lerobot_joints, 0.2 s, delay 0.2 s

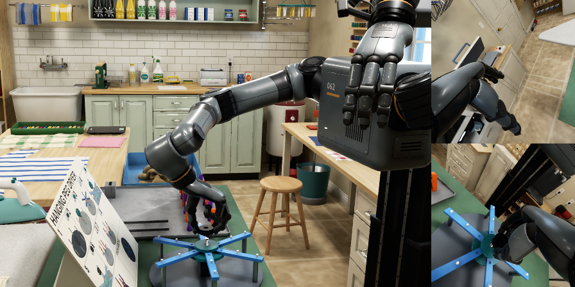R joints 68 29 -67 83 108 -102 -110, 474 -20 127, 0 0 -100, -100 5 0, 30, tips 16 21 123, 25 68 124, 6 67 124, -14 43 56. L joints 69 147 -38 144 108 -79 71, 361 397 479, -1 0 -100, -73 -69 0, 96, tips 17 13 122, 29 -106 123, 6 -107 125, -18 -107 121. Torso joints 802. Base. Camera 808 1005 605, -31 -92 -24, -95 32 2
{"right_j1.pos": 67.8, "right_j2.pos": 29.3, "right_j3.pos": -67.1, "right_j4.pos": 83.0, "right_j5.pos": 107.8, "right_j6.pos": -102.1, "right_j7.pos": -109.8, "right_grip.pos": 31, "right_thumb_x.pos": 16.4, "right_thumb_y.pos": 20.9, "right_thumb_z.pos": 123.3, "right_index_x.pos": 25.5, "right_index_y.pos": 68.2, "right_index_z.pos": 124.2, "right_middle_x.pos": 5.6, "right_middle_y.pos": 66.6, "right_middle_z.pos": 124.0, "right_ring_x.pos": -13.6, "right_ring_y.pos": 42.8, "right_ring_z.pos": 56.1, "left_j1.pos": 69.2, "left_j2.pos": 146.8, "left_j3.pos": -37.7, "left_j4.pos": 144.2, "left_j5.pos": 108.2, "left_j6.pos": -78.7, "left_j7.pos": 71.4, "left_grip.pos": 100, "left_thumb_x.pos": 16.9, "left_thumb_y.pos": 12.7, "left_thumb_z.pos": 122.0, "left_index_x.pos": 29.1, "left_index_y.pos": -106.0, "left_index_z.pos": 123.5, "left_middle_x.pos": 5.6, "left_middle_y.pos": -106.9, "left_middle_z.pos": 124.6, "left_ring_x.pos": -18.0, "left_ring_y.pos": -107.0, "left_ring_z.pos": 121.0, "t1.pos": 802.5, "forward.pos": 0.0, "left.pos": 0.0, "turn_left.pos": 0.0}

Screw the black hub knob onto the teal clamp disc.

{"right_j1.pos": 66.9, "right_j2.pos": 29.0, "right_j3.pos": -67.6, "right_j4.pos": 82.5, "right_j5.pos": 106.9, "right_j6.pos": -101.5, "right_j7.pos": -110.4, "right_grip.pos": 15, "right_thumb_x.pos": 17.6, "right_thumb_y.pos": 34.1, "right_thumb_z.pos": 120.6, "right_index_x.pos": 24.5, "right_index_y.pos": 61.9, "right_index_z.pos": 122.5, "right_middle_x.pos": 5.6, "right_middle_y.pos": 60.3, "right_middle_z.pos": 121.6, "right_ring_x.pos": -13.4, "right_ring_y.pos": 42.4, "right_ring_z.pos": 56.4, "left_j1.pos": 69.2, "left_j2.pos": 146.9, "left_j3.pos": -37.8, "left_j4.pos": 144.2, "left_j5.pos": 108.1, "left_j6.pos": -78.7, "left_j7.pos": 71.3, "left_grip.pos": 100, "left_thumb_x.pos": 16.9, "left_thumb_y.pos": 12.7, "left_thumb_z.pos": 122.0, "left_index_x.pos": 29.1, "left_index_y.pos": -106.0, "left_index_z.pos": 123.5, "left_middle_x.pos": 5.6, "left_middle_y.pos": -106.9, "left_middle_z.pos": 124.6, "left_ring_x.pos": -18.0, "left_ring_y.pos": -107.0, "left_ring_z.pos": 121.0, "t1.pos": 802.5, "forward.pos": 0.1, "left.pos": 0.0, "turn_left.pos": 0.0}
